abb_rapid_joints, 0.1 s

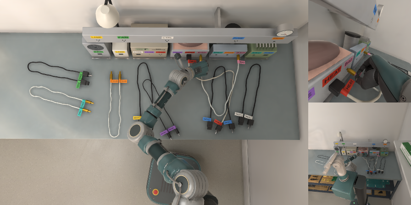R joints 45 21 108 88 -81 -37 65, 41 -742 892, -13 -48 -87, -89 -33 31, 0, tips 16 39 122, 17 54 123, 6 44 72, -10 40 64, -21 39 58. Torso joints 759. Base. Camera 224 -318 2125, 2 -13 -99, -98 -18 0
MoveAbsJ [45.4,20.8,107.6,88.4,-81.5,-36.8,65.1], vmax, fine, tool0;
g_MoveTo 0.0;
Set_thumb [16.4,38.7,121.5];
Set_index [16.7,53.8,122.6];
Set_middle [6.2,43.8,72.0];
Set_ring [-9.9,40.3,64.0];
Set_little [-21.3,39.1,57.5];
Set_torso [759.1];
Set_base [0.0,0.0,0.0];

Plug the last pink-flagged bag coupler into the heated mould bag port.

MoveAbsJ [45.4,20.9,107.7,88.3,-81.4,-36.8,65.2], vmax, fine, tool0;
g_MoveTo 11.5;
Set_thumb [14.4,27.7,124.5];
Set_index [14.7,66.7,125.6];
Set_middle [6.2,43.9,74.6];
Set_ring [-10.0,40.4,66.4];
Set_little [-21.1,39.0,60.0];
